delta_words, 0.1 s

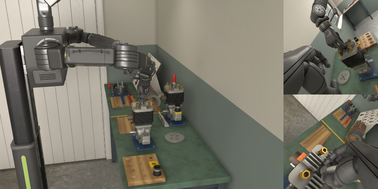R -8 537 1418, 4 98 -18, -21 19 96, 14, tips 13 25 104, 20 51 105, 5 53 105, -8 34 51, -18 33 46. L -84 463 1632, 17 95 -26, -51 31 80, 18, tips 14 -18 90, 14 -60 91, 5 -36 62, -8 -34 55, -18 -32 50. Base. Camera 776, -1 34 94, 100 2 0

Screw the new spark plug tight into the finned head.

R right 1 down 1 tipaway 1 cw 32 close 14t501517494i499493497m500490496r499500498l500501498 L right 1 open 1t500500500i500500500m500500500r500500500l501500500 B500500500
